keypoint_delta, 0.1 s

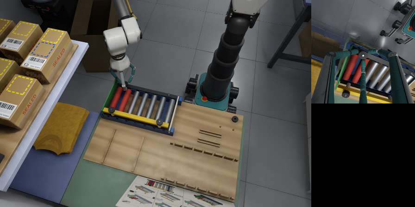R -164 904 624, 0 100 0, 93 0 -38, 35, tips 0 -24 199, 21 12 200, -20 12 199. Base. Camera 1765, -1 87 49, 100 2 0

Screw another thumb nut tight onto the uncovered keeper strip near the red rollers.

R500500500504500498496500502t500500500i500500500m500500500 B500500500
